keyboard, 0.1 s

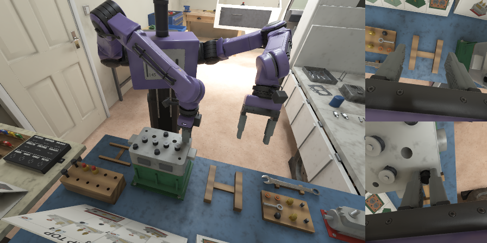R 32 471 459, 0 100 0, 30 0 95, 16. L 226 362 359, -12 89 -44, -96 0 27, 68. Base. Camera 701, 2 65 76, 100 -3 0

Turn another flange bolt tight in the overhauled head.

R> r1 q1 z10
